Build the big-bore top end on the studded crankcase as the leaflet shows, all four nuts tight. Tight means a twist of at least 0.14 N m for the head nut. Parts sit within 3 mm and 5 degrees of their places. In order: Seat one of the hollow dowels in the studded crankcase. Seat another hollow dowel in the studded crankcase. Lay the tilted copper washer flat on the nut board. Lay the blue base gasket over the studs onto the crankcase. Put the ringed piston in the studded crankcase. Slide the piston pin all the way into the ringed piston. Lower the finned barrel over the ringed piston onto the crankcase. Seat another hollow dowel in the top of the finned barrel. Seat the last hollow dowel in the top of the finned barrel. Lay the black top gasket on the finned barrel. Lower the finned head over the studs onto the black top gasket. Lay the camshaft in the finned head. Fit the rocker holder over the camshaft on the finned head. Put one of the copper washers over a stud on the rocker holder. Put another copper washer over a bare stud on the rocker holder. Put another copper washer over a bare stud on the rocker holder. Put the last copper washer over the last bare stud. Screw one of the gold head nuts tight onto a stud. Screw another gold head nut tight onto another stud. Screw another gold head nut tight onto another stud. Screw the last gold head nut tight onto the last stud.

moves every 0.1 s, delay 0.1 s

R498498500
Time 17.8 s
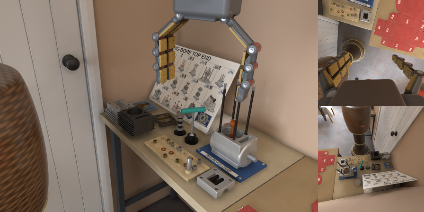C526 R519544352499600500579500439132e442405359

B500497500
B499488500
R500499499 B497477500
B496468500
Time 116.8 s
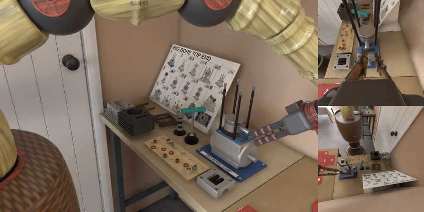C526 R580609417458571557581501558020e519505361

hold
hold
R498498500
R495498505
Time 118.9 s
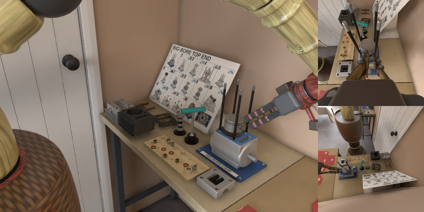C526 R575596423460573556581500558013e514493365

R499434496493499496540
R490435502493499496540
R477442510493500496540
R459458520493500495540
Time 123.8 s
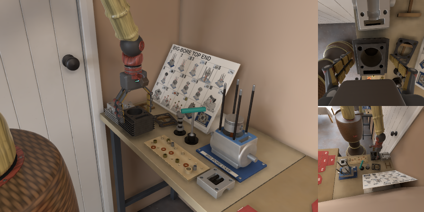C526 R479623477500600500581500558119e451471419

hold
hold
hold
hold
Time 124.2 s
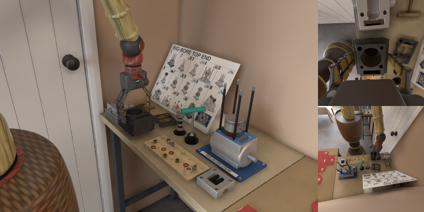C526 R479623477500600500581500558102e451471419

hold
hold
hold
hold
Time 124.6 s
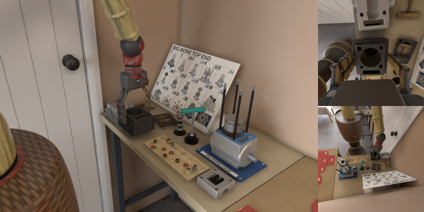C526 R479623477500600500581500559101e451471419

hold
R500487498
R500474498
R501452501
R501431502
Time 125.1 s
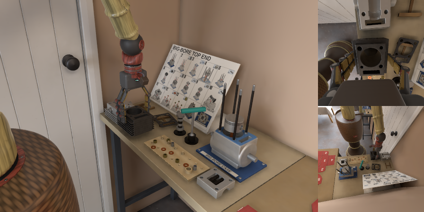C526 R479621477500600499581501559101e450468417

R501423501
R501424501
R502426502
R502426502
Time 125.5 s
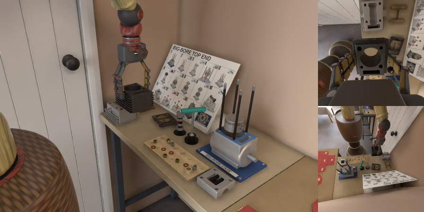C526 R478594476500600499581501559101e445453406

R504425501
R507425498
R519430492
R532439485
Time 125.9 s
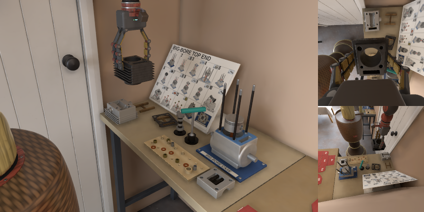C526 R480566476500600499581501559101e440442395

R546456478
R555471474
R559484471
R559489470
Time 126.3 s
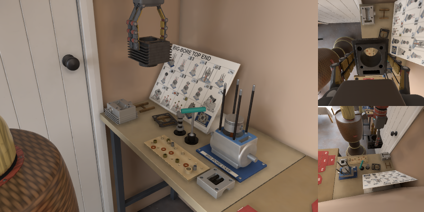C526 R500550466499600500581501559101e447438386

R558491470
R558490470
R559490470
R559490469
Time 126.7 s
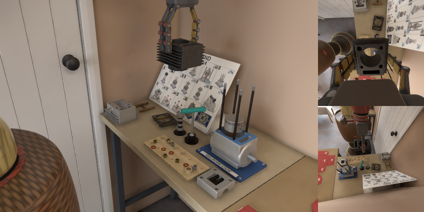C526 R522550455499600500581501559101e455440384

R559491470
R558490471
R554491472500501498500
R549492475
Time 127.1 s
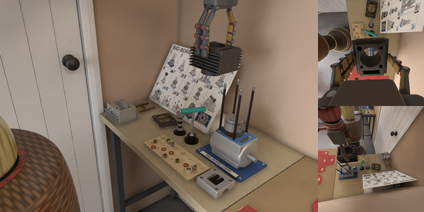C526 R551550441498600500581502559101e471447381

R535496482
R520500490
R507498496
hold
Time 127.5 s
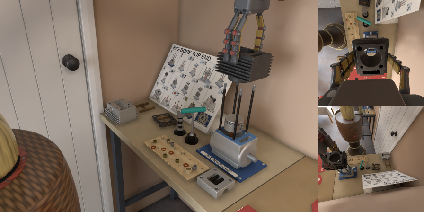C526 R564552434499600500581501558101e478451381

hold
R498491500
hold
hold
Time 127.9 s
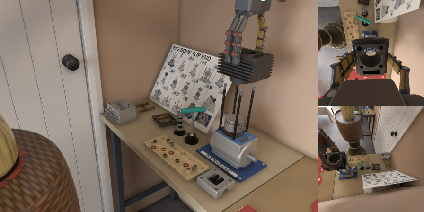C526 R565552434500600500581500558101e478451381

R498492501
hold
hold
hold
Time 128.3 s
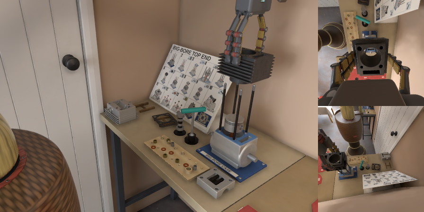C526 R565552434500600500581500558101e478451381

hold
R498499499
R497505499
R497509499
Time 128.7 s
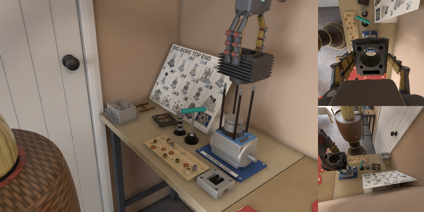C526 R565553434500600500581500558101e478451381

R497507499
R498501499500500500500
R498496499
R498496500
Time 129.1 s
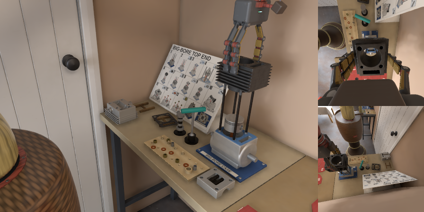C526 R564559434500600500581500558101e479453381

R497500500
hold
R498496500
hold
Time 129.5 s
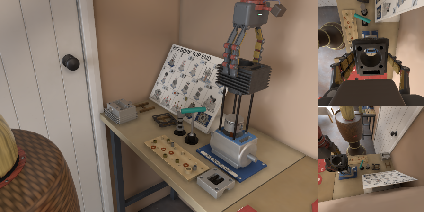C526 R564561434500600500582500558101e479453382

hold
R498505499
R498520500
R497534500
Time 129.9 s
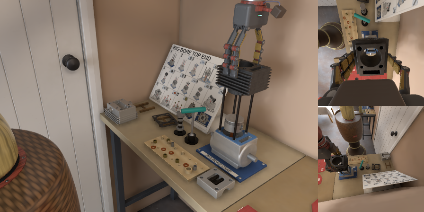C526 R564564434500600500581500558102e481455382

R498538500
R498531500
R498520499
R498510499
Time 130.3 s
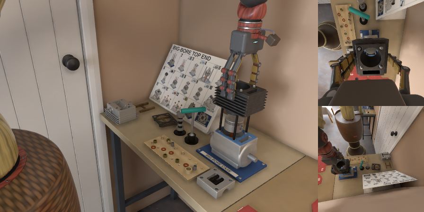C526 R564582434500600500582500558102e485461385

R497505499
R498499500
Re508505506
hold
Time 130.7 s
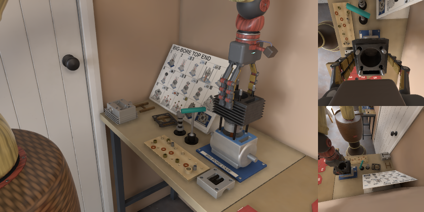C526 R564586434500600500581500558101e486463385

hold
hold
hold
R498498499
R498504499
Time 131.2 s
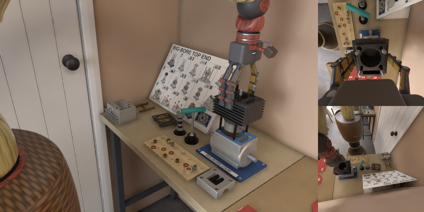C526 R564587434500600500581500558101e486463386

R498510499
R499511500
R498511500
R498509499
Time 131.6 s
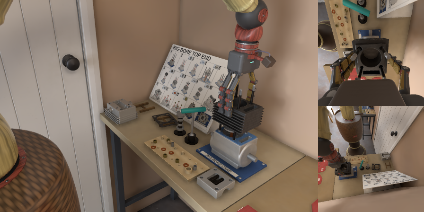C526 R564593434500600500581500558101e488465387

R498506499
R498502499
hold
R498494500
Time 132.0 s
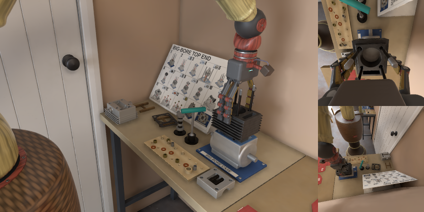C526 R564599434499600500581500558101e489468388

hold
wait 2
R499497500
R499501500
R499503500
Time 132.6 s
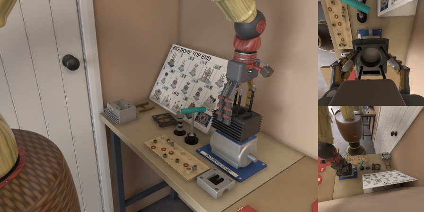C526 R564600434499600500581500558101e490469388

R499501500
hold
hold
R498495500
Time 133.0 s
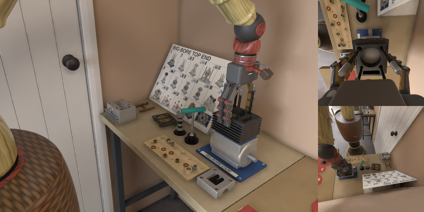C526 R564601434500600500581500558101e491470388

R498492500
R498491500
hold
R499491498
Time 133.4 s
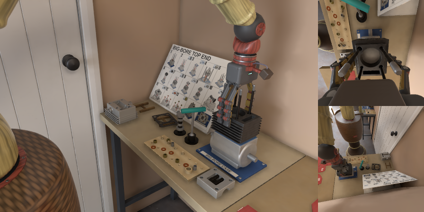C526 R564601434500600500581500558101e490470388

R500491498
R501492499
R500492501
R499492502
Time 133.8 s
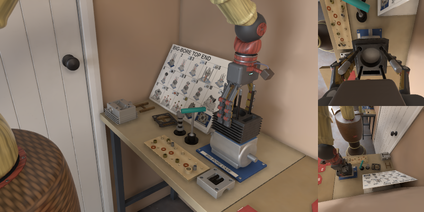C526 R564601433499600500581501558101e490470388

R498492503
R497492501
R496492500
hold
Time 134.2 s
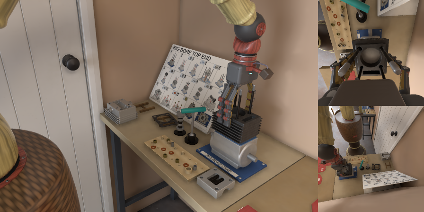C526 R564601434500600500581500558101e490470388

R497493498
R498493498
R499493498
R500493499
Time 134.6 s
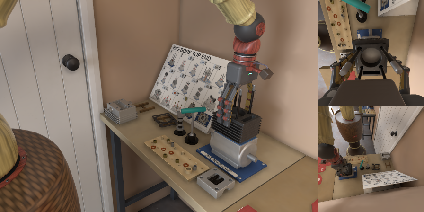C526 R564601434500600500581500558101e490470388

R500493500
R500493501
R499493502
hold
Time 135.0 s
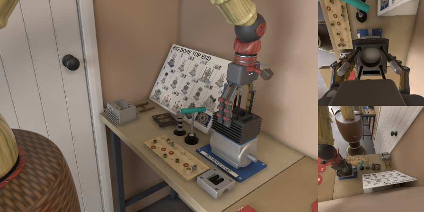C526 R564601434499600500581501558101e490470388

R497492501
hold
R497493500
R498493499
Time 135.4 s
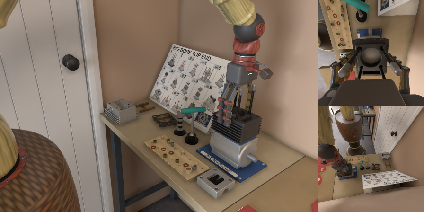C526 R564601434500600500581500558101e490470388

hold
hold
R498494500
R498496500
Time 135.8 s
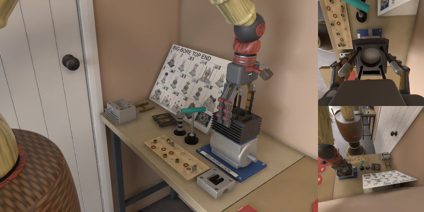C526 R564601434500600500581500558101e490470388

R498498500
hold
hold
hold
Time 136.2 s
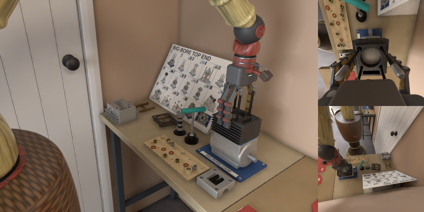C526 R564602434500600500581501558101e490471389

hold
R498499500500500500513
hold
hold
hold
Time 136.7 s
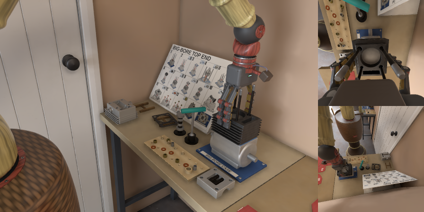C526 R564603434500600500581500558101e491471389

hold
hold
hold
hold
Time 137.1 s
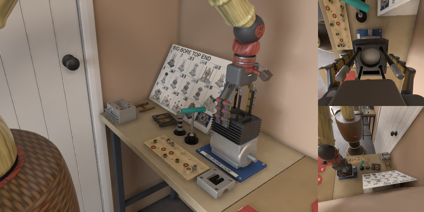C526 R564602434500600500581500558115e491471389

hold
R498498499
hold
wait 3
R499485500
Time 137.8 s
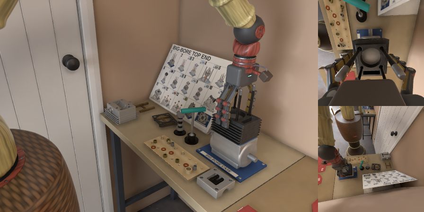C526 R564603434500600500581501558115e491471389

R499471500
R499454500
R498443499
R498434499
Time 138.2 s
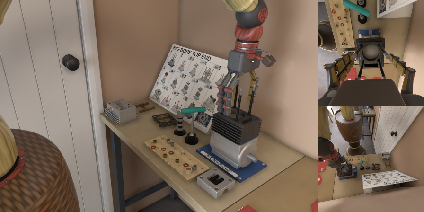C526 R564589434500600500581500558115e488466387

R494436497500503501460
R476455486500516501460
R455478474500530500460
R443496467500539500500
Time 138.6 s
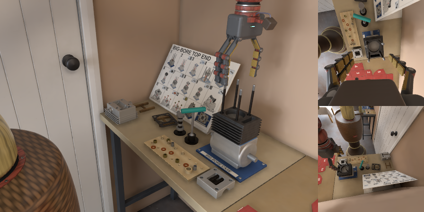C526 R558567430500600500590500544115e478453381

R442507466500543501500
R452528472500544502460
R466547480499543502460
R482560490499543502460
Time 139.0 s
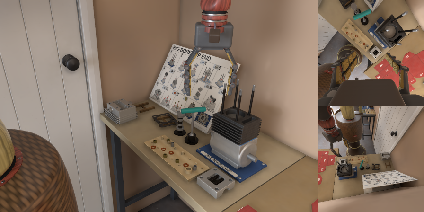C526 R534578416501600501596499472090e464443372

R494565496500544501460
R498566498500544501460
R499565498500543500460
R499562499500541499460
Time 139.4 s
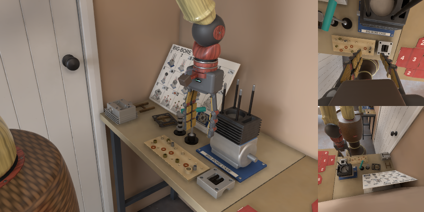C526 R533607415500600499559500419053e476456380

R498557499501537499466
R499544500501525499500
R500530499501513499500
R500514500
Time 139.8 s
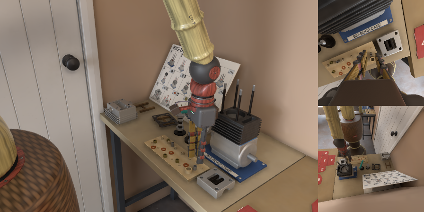C526 R532626415500600500524500403022e483467385

R498504499
hold
R499498500500500500500
hold
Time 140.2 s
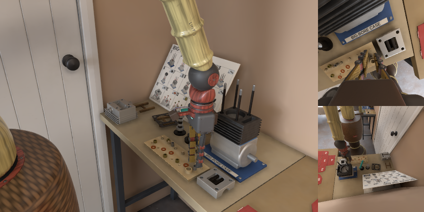C526 R532629415500600500522500402019e485470386

R500499500
R500505501
R499510501500500500481
R498508500
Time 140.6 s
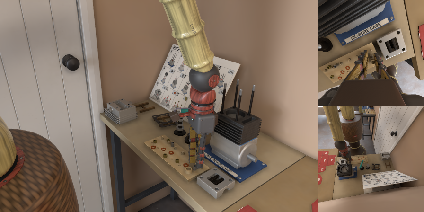C526 R533631415500600500522500402019e486471386

hold
hold
hold
R499498500
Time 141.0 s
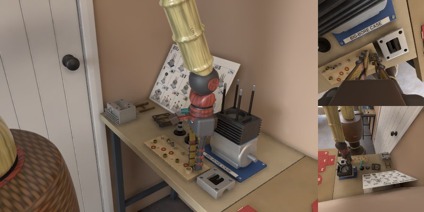C526 R532633415500600500522500402012e486473387

hold
hold
hold
hold
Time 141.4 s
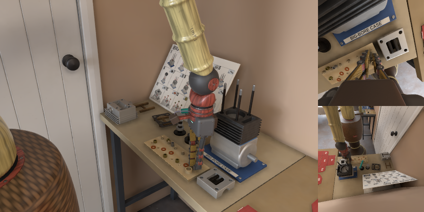C526 R532633415500600500522500402010e486473387

hold
hold
R499486499500499500500
R499472499500498500500
R499455500500492500500
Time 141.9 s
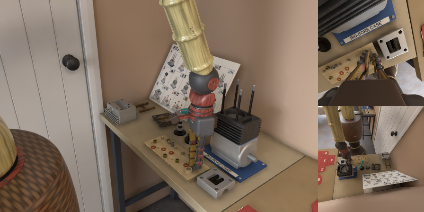C526 R532631415500600500523500403010e486472386

R499444500500485500500
R499436500500481500500
R499433500499479500500
R499431500499478501500
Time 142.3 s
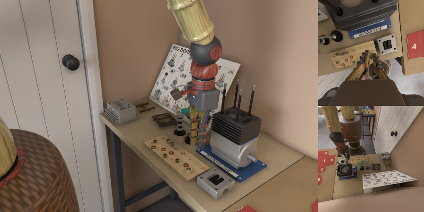C526 R532608415501600501541500409010e476457380

R499431500499478501500
R502432502499478501500
R506435507499478501500
R518447520500478501500
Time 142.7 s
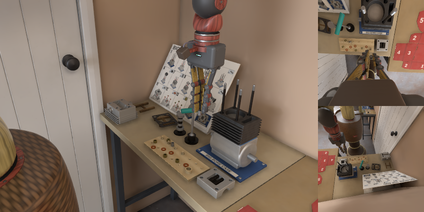C526 R533579416501600500568500427010e463443372

R531462534500478500500
R538481542499479500500
R538494542500481500500
R529504532501486500500
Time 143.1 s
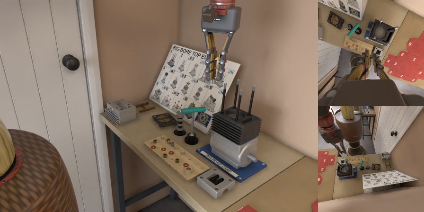C526 R545562428500600499588500452010e467444377

R517507519501491499500
R506504507501495498500
hold
R498498500
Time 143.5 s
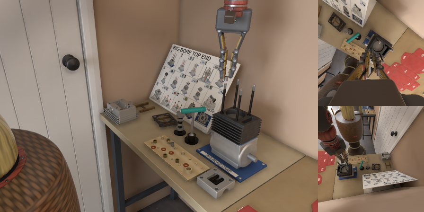C526 R554565438500600499594500466010e474451383

hold
hold
hold
R499499500
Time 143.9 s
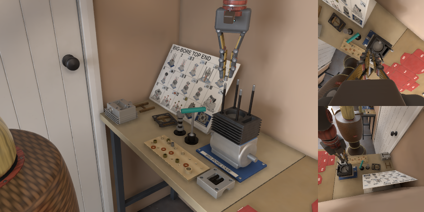C526 R554565438500600500594500466010e475451383

hold
hold
R498501499
R498503499500500501500
R499506499
